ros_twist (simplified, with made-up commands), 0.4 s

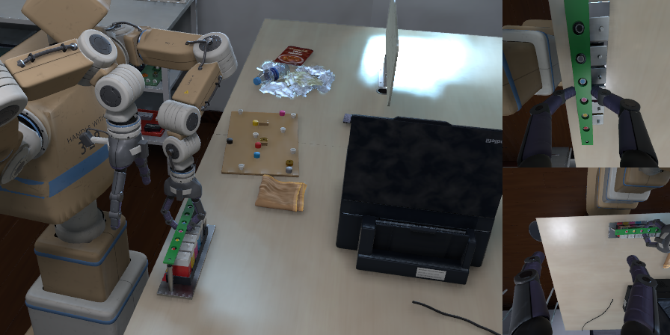R 281 -248 385, 0 0 -100, 0 100 0, 126, tips 0 -74 146, 0 74 147. L 281 24 113, -1 0 -100, 100 9 -1, 20, tips 0 14 145, 0 -22 146. Base. Camera 728 -1136 1094, -19 82 -55, 97 25 2

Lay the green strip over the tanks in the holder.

right_twist: {linear: {x: 0.000, y: 0.000, z: 0.000}, angular: {x: 0.00, y: 0.00, z: 0.00}}
right_gripper: {position: 0.126}
right_thumb: {thumb_x: 0.000, thumb_y: 0.000, thumb_z: 0.000}
right_index: {index_x: 0.000, index_y: 0.000, index_z: 0.000}
left_twist: {linear: {x: -0.001, y: -0.001, z: -0.021}, angular: {x: 0.00, y: 0.00, z: 0.00}}
left_gripper: {position: 0.005}
left_thumb: {thumb_x: 0.000, thumb_y: 0.000, thumb_z: 0.000}
left_index: {index_x: 0.000, index_y: 0.000, index_z: 0.000}
cmd_vel: {linear: {x: 0.000, y: 0.000}, angular: {z: 0.000}}
